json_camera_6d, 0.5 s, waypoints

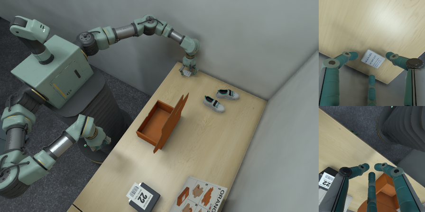R -288 188 950, 4 46 88, 42 -81 41, 15, tips 0 -16 147, 13 8 147, -13 8 147. L 202 -250 1335, 3 47 88, -86 47 -22, 75, tips 0 45 146, 39 -23 146, -40 -23 146. Base. Camera 1111, -4 -47 -88
{"right": {"position": [-0.288, 0.188, 0.950], "rotation": [-0.906, -0.355, 0.230, 0.421, -0.811, 0.406], "gripper": 0.015, "thumb": [0.000, -0.016, 0.147], "index": [0.013, 0.008, 0.147], "middle": [-0.013, 0.008, 0.147]}, "left": {"position": [0.202, -0.250, 1.335], "rotation": [0.514, 0.749, -0.418, -0.857, 0.468, -0.215], "gripper": 0.075, "thumb": [0.000, 0.045, 0.146], "index": [0.039, -0.023, 0.146], "middle": [-0.040, -0.023, 0.146]}, "base": [0.000, 0.000, 0.000]}

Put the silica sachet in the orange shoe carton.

{"right": {"position": [-0.288, 0.188, 0.950], "rotation": [-0.906, -0.355, 0.229, 0.421, -0.811, 0.406], "gripper": 0.015, "thumb": [0.000, -0.016, 0.147], "index": [0.013, 0.008, 0.147], "middle": [-0.014, 0.008, 0.147]}, "left": {"position": [0.204, -0.237, 1.359], "rotation": [0.513, 0.749, -0.419, -0.858, 0.468, -0.213], "gripper": 0.073, "thumb": [0.000, 0.043, 0.146], "index": [0.037, -0.022, 0.146], "middle": [-0.038, -0.022, 0.146]}, "base": [0.000, 0.000, 0.000]}
